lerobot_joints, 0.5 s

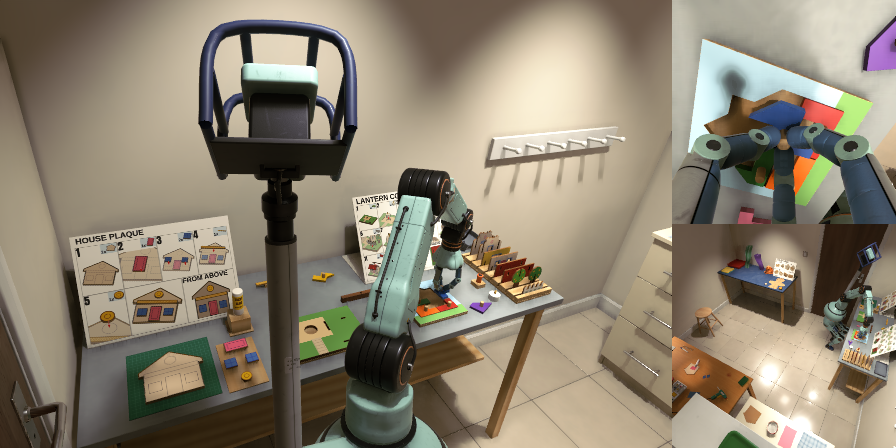R joints 48 28 92 11 52 128, 343 -390 65, 0 0 -100, -100 4 0, 7, tips 0 -12 145, 10 6 145, -9 5 145. Torso joints 155. Base. Camera -640 329 893, 83 -29 -47, -30 -95 6
{"j1.pos": 47.8, "j2.pos": 28.3, "j3.pos": 92.4, "j4.pos": 10.9, "j5.pos": 52.2, "j6.pos": 128.4, "grip.pos": 5, "thumb_x.pos": 0.0, "thumb_y.pos": -12.0, "thumb_z.pos": 145.3, "index_x.pos": 9.7, "index_y.pos": 5.6, "index_z.pos": 144.9, "middle_x.pos": -9.4, "middle_y.pos": 5.4, "middle_z.pos": 145.1, "t1.pos": 155.0, "forward.pos": 0.0, "left.pos": 0.0, "turn_left.pos": 0.0}

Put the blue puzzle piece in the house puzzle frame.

{"j1.pos": 47.5, "j2.pos": 30.1, "j3.pos": 93.4, "j4.pos": 11.3, "j5.pos": 49.5, "j6.pos": 128.0, "grip.pos": 0, "thumb_x.pos": 0.0, "thumb_y.pos": -4.1, "thumb_z.pos": 141.1, "index_x.pos": -0.8, "index_y.pos": -0.5, "index_z.pos": 138.0, "middle_x.pos": 1.4, "middle_y.pos": -0.6, "middle_z.pos": 138.4, "t1.pos": 155.0, "forward.pos": 0.0, "left.pos": 0.0, "turn_left.pos": 0.0}
